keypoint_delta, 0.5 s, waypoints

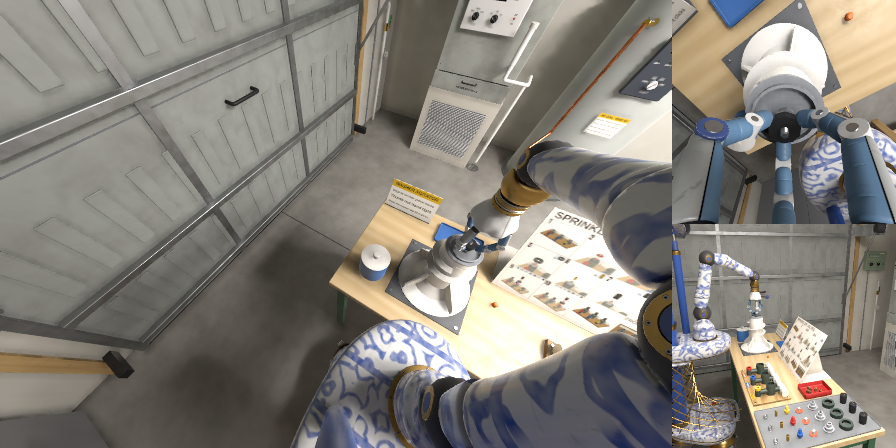R 338 492 282, 0 100 0, -9 0 -100, 27, tips 0 -21 145, 19 11 145, -19 10 145. Base. Camera 1483, 0 82 57, 100 0 0

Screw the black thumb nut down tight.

R501499500494500505507500496t500497500i501501500m498501500 B500500500
